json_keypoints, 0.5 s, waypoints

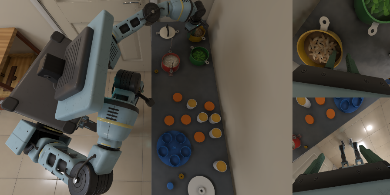R 361 57 294, 0 0 -100, 0 -100 0, 110. L 473 728 50, -1 0 -100, -56 -83 0, 31. Base. Camera 521 -117 943, -18 30 -94, 93 37 -6
{"right": {"points": [360.8, 56.8, 413.8, 360.9, 121.9, 293.9, 360.9, -8.1, 293.8]}, "left": {"points": [474.2, 728.0, 170.0, 459.3, 706.9, 50.2, 487.6, 748.9, 49.9]}, "base": [0.0, 0.0, 0.000]}

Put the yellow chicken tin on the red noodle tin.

{"right": {"points": [361.7, 56.0, 413.5, 361.7, 121.2, 293.6, 361.7, -8.8, 293.4]}, "left": {"points": [473.9, 728.1, 169.8, 467.5, 719.7, 49.8, 478.6, 736.3, 49.7]}, "base": [0.1, -0.1, 0.000]}
